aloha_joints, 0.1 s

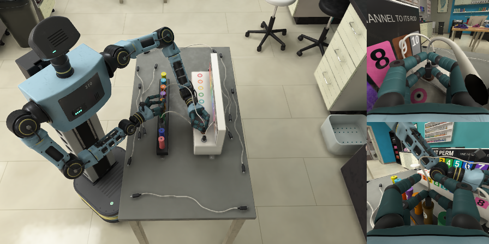R joints 25 0 -85 90 2 -1 112, 236 317 163, 8 100 2, 100 -8 0, 24, tips 19 -20 131, 19 20 131, -19 9 128, -19 -7 128. L joints 20 84 -69 98 60 43 97, 487 348 129, 87 -49 -7, -49 -87 -2, 0, tips 18 6 128, 19 -8 129, -19 -11 131, -19 13 130. Torso joints 733. Base. Camera 922 -341 1306, -37 45 -82, 78 63 0
[0.346, 1.459, -1.204, 1.719, 1.042, 0.755, 1.698, 0.00, 0.018, 0.006, 0.128, 0.019, -0.008, 0.129, -0.019, -0.011, 0.131, -0.019, 0.013, 0.130, 0.430, -0.007, -1.489, 1.569, 0.037, -0.024, 1.960, 0.21, 0.019, -0.020, 0.131, 0.019, 0.020, 0.131, -0.019, 0.009, 0.128, -0.019, -0.007, 0.128, 0.733, 0.000, 0.000, 0.000]

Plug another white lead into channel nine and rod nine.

[0.347, 1.448, -1.207, 1.708, 1.034, 0.748, 1.706, 0.00, 0.019, -0.011, 0.117, 0.019, 0.023, 0.108, -0.019, 0.027, 0.104, -0.019, -0.024, 0.106, 0.433, -0.009, -1.494, 1.555, 0.040, -0.027, 1.962, 0.21, 0.019, -0.020, 0.131, 0.019, 0.020, 0.131, -0.019, -0.003, 0.122, -0.019, 0.004, 0.122, 0.731, 0.000, 0.000, 0.000]
